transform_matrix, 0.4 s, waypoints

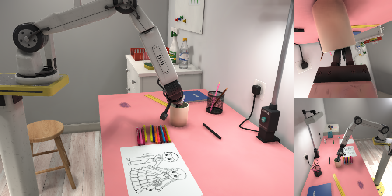R 600 246 99, 16 75 -64, -92 34 17, 11. Camera 529 -781 502, -6 94 -35, 100 6 1
matrix: -0.344 -0.925 0.163 0.600 -0.562 0.341 0.753 0.246 -0.752 0.168 -0.637 0.099; gripper: 0.011

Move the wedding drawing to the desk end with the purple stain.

matrix: -0.344 -0.925 0.162 0.600 -0.562 0.342 0.753 0.246 -0.752 0.168 -0.638 0.099; gripper: 0.026
